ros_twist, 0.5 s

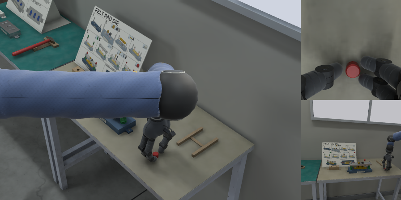R 648 -563 23, 0 0 -100, -91 41 0, 26, tips 0 -24 177, 15 24 178, -15 24 178. Base. Camera -422 -1036 1221, 71 33 -63, 42 -91 0

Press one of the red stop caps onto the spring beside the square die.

twist: {linear: {x: 0.000, y: 0.000, z: 0.000}, angular: {x: 0.00, y: 0.00, z: 0.00}}
gripper: {position: 0.014}
thumb: {thumb_x: 0.000, thumb_y: 0.015, thumb_z: -0.001}
index: {index_x: 0.000, index_y: -0.016, index_z: 0.000}
middle: {middle_x: 0.000, middle_y: -0.013, middle_z: -0.001}
cmd_vel: {linear: {x: 0.000, y: 0.000}, angular: {z: 0.000}}
